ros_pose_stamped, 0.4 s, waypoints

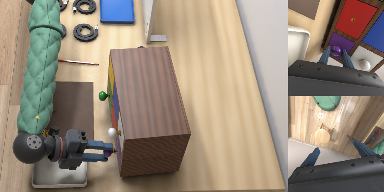R 541 47 400, 0 0 -100, 0 100 0, 110. L 982 459 73, 45 84 -31, -2 36 93, 36. Camera 1497 42 1222, -42 43 -80, 61 79 10
right_pose: {position: {x: 0.5411, y: 0.0474, z: 0.3996}, orientation: {x: 0.000, y: -1.000, z: 0.001, w: 0.001}}
right_gripper: {position: 0.1100}
left_pose: {position: {x: 0.9822, y: 0.4586, z: 0.0730}, orientation: {x: 0.123, y: 0.801, z: 0.553, w: 0.194}}
left_gripper: {position: 0.0362}

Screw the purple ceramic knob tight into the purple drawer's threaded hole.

right_pose: {position: {x: 0.5410, y: 0.0474, z: 0.3997}, orientation: {x: 0.000, y: -1.000, z: 0.001, w: 0.000}}
left_pose: {position: {x: 0.9823, y: 0.4580, z: 0.0728}, orientation: {x: 0.090, y: 0.804, z: 0.544, w: 0.221}}
left_gripper: {position: 0.0252}
